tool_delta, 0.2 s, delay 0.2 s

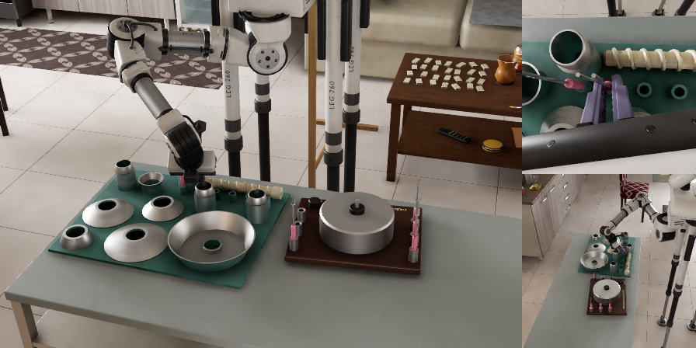R -193 962 1538, 4 82 57, 100 -1 -6, 10. Base. Camera 1024, -2 53 85, 100 4 0

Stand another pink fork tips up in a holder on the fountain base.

R518501475498500503491 B500500500
